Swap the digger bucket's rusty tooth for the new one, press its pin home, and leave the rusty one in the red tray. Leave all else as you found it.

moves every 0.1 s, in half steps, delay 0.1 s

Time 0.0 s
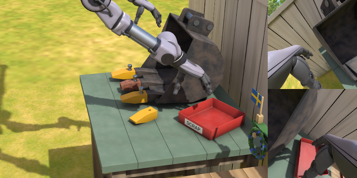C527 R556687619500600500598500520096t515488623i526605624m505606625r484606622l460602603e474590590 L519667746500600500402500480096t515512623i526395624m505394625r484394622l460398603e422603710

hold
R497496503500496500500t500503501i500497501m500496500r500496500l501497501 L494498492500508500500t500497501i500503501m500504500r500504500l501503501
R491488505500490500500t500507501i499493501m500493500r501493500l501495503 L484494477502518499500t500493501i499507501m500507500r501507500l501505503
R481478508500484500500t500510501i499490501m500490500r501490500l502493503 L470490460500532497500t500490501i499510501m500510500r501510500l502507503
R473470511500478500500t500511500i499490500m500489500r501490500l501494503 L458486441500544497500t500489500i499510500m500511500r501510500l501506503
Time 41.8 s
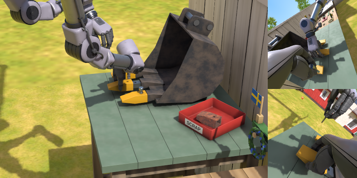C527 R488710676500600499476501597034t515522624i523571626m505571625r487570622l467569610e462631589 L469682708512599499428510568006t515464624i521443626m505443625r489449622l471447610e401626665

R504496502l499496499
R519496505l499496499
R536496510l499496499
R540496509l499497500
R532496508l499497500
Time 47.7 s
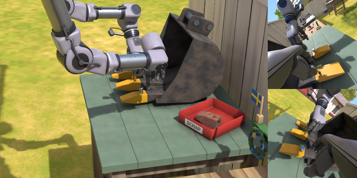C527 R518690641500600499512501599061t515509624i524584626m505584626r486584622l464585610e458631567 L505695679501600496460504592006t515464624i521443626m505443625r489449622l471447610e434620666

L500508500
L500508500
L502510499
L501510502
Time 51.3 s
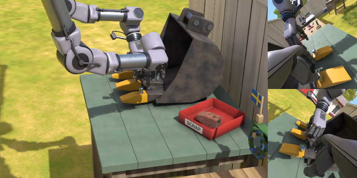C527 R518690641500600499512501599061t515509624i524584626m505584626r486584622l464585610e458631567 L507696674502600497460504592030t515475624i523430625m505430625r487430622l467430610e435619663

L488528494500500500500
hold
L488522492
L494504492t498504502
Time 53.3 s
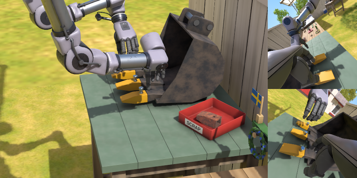C527 R518690641500600499512501599061t515509624i524584626m505584626r486584622l464585610e458631567 L492677678502600497460504592041t515481624i523425625m505426625r487425622l466425610e419628659

hold
hold
hold
hold
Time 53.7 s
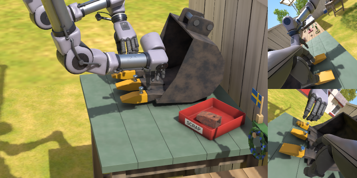C527 R518690641500600499512501599061t515509624i524584626m505584626r486584622l464585610e458631567 L492677678502600497460504592041t515481624i523425625m505426625r487425622l466425610e419628659

done
